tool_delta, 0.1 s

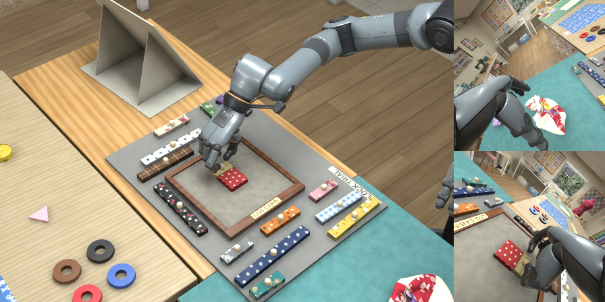R -17 1064 1032, -6 100 -4, -68 -7 -73, 11, tips 18 27 107, 26 66 109, 6 44 74, -13 40 66. L 402 827 753, 0 100 0, 58 0 81, 96, tips 17 13 122, 29 -106 123, 6 -107 125, -18 -107 121. Camera 1114, 0 70 71, 100 0 0

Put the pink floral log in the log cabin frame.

R520491488500501488499t500500500i500500500m500500500r500500501 L500500500
